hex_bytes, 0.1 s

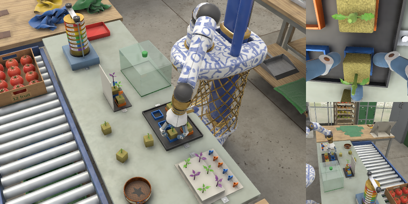R 87 1062 901, -11 99 7, -7 6 -100, 49, tips 0 -33 147, 28 17 146, -28 16 146. Base. Camera 1105, 0 70 72, 100 0 0

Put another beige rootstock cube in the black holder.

7E97F5742800800800A3E800800800800800800800800800800800800
